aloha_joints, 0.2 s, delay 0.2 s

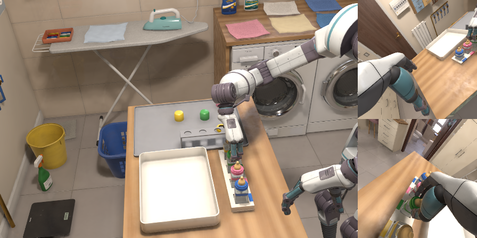R joints 38 43 -30 113 73 -81 -33, 562 -170 126, 0 -3 -100, 27 96 -3, 42, tips 20 26 153, 30 88 154, 6 88 154. L joints 58 72 -34 117 81 -73 8, 600 354 352, 1 0 -100, -87 50 0, 119, tips 21 14 152, 30 -130 154, 6 -130 154. Torso joints 555. Base. Camera 1194 942 1268, -27 -75 -60, -92 38 -6
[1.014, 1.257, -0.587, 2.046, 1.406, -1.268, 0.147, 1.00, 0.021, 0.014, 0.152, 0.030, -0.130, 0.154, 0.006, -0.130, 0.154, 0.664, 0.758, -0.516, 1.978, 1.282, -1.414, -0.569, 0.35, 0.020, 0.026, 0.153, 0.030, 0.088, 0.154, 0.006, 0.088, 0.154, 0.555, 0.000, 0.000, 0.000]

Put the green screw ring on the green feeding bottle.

[1.014, 1.254, -0.589, 2.044, 1.404, -1.269, 0.146, 1.00, 0.021, 0.014, 0.152, 0.030, -0.130, 0.154, 0.006, -0.130, 0.154, 0.518, 0.701, -0.446, 2.165, 0.722, -1.428, 0.241, 0.22, 0.021, 0.044, 0.149, 0.029, 0.077, 0.152, 0.006, 0.081, 0.153, 0.555, 0.000, 0.000, 0.000]
